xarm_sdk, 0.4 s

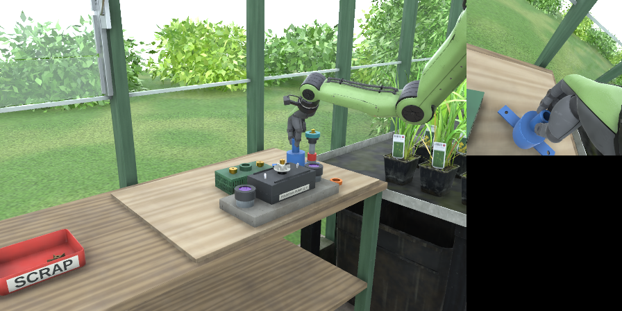R 556 -469 128, 1 0 -100, 55 -84 0, 16, tips 15 31 124, 24 61 126, 5 62 125, -10 42 57. Base. Camera 224 755 486, 40 -87 -31, -91 -41 -2
arm.set_servo_cartesian([556.4, -469.2, 128.2, 179.8, -0.3, 33.2])
arm.set_gripper_position(138)
arm.move_thumb(15.4, 31.0, 123.7)
arm.move_index(23.6, 61.2, 125.6)
arm.move_middle(5.2, 62.0, 124.8)
arm.move_ring(-9.8, 41.6, 57.2)
base.move(0.0, 0.0, 0.0)

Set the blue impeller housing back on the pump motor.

arm.set_servo_cartesian([549.8, -405.9, 193.0, 179.9, 0.7, 39.2])
arm.set_gripper_position(10)
arm.move_thumb(17.9, 56.9, 113.4)
arm.move_index(21.1, 46.1, 120.2)
arm.move_middle(5.2, 49.2, 119.0)
arm.move_ring(-9.7, 41.6, 57.0)
